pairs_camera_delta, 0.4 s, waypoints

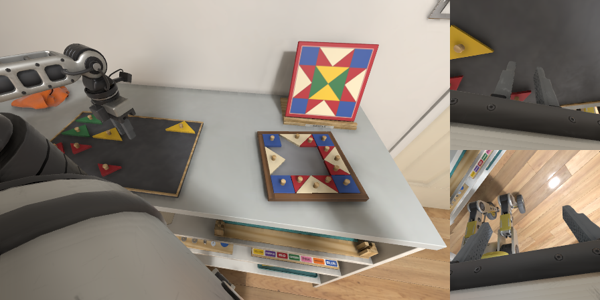R 377 190 82, 0 68 74, 78 46 -43, 110. L -295 -53 555, 2 66 75, 86 37 -35, 29. Base. Head 39 47. Camera 1247, 0 -68 -74

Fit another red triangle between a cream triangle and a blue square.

R: position x=+0 y=+0 z=+0 | L: position x=-162 y=+9 z=+3 rotation rx=-1.6 ry=-3.4 rz=-1.9 | base forward=+0 left=+0 turn_left=+0.0 | head pan=-0.1 tilt=+0.0
